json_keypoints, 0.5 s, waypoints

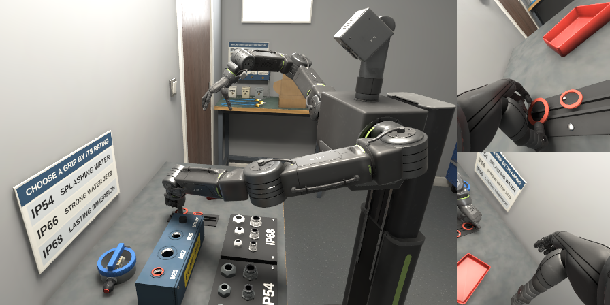R 447 -353 314, 0 0 -100, 100 0 0, 81, tips 13 -10 103, 18 89 104, 3 90 105, -11 90 102, -24 88 86. L 595 -106 10, 0 0 -100, -20 98 0, 24, tips 13 -14 90, 13 -64 91, 5 -37 59, -8 -34 53, -18 -33 48. Base. Camera 522 782 590, -10 -92 -38, -99 10 1
{"right": {"points": [447.2, -353.2, 434.3, 396.6, -353.0, 314.4, 497.2, -352.9, 314.2], "thumb": [12.5, -10.3, 103.3], "index": [17.8, 89.0, 104.3], "middle": [3.3, 89.6, 105.3], "ring": [-10.5, 89.9, 102.2], "little": [-23.7, 87.8, 85.8]}, "left": {"points": [594.9, -106.3, 129.8, 590.2, -84.6, 9.9, 599.0, -127.6, 9.8], "thumb": [13.0, -14.0, 90.5], "index": [13.4, -64.2, 91.4], "middle": [5.4, -36.7, 59.0], "ring": [-8.0, -33.6, 52.8], "little": [-17.9, -33.0, 47.9]}, "base": [0.0, 0.0, 0.000]}

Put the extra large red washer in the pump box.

{"right": {"points": [447.1, -352.3, 434.2, 396.7, -352.7, 314.2, 497.3, -352.7, 314.2]}, "left": {"points": [598.8, -22.8, 207.6, 593.7, -8.7, 87.7, 604.4, -35.5, 87.6], "thumb": [13.1, -16.4, 89.8], "index": [14.3, -60.4, 90.4], "middle": [5.4, -36.7, 56.6], "ring": [-8.0, -34.6, 49.6], "little": [-17.4, -34.1, 45.2]}, "base": [-0.2, 0.2, 0.000]}
